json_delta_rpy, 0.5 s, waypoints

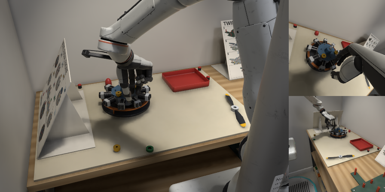R 592 174 120, -1 -4 -100, 80 -60 1, 34, tips 22 39 177, 34 94 178, 9 94 178, -14 57 94, -30 55 85. Base. Camera -248 370 628, 82 -24 -52, -29 -96 -2

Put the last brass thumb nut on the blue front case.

{"arm": {"position": {"x": -134.2, "y": 60.7, "z": -29.2}, "rotation": {"roll": -2.1, "pitch": 2.1, "yaw": 32.7}, "thumb": {"thumb_x": 0.1, "thumb_y": -0.1, "thumb_z": 0.0}, "index": {"index_x": 0.2, "index_y": -0.6, "index_z": 0.4}, "ring": {"ring_x": -0.1, "ring_y": -0.1, "ring_z": 0.1}, "little": {"little_x": 0.3, "little_y": -0.1, "little_z": -0.1}}, "base": {"forward": -0.1, "left": -0.2, "turn_left": 0.0}}
